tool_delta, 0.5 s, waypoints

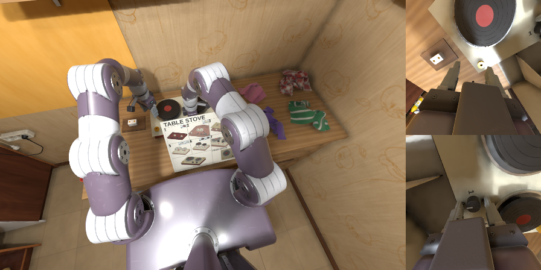R -59 749 496, 0 100 -1, -23 1 97, 50. L -272 657 490, 0 100 1, 85 1 -53, 60. Base. Camera 824, 0 88 47, 100 0 0

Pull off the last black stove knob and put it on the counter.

R500499503500500500460 L500500500 B500500500
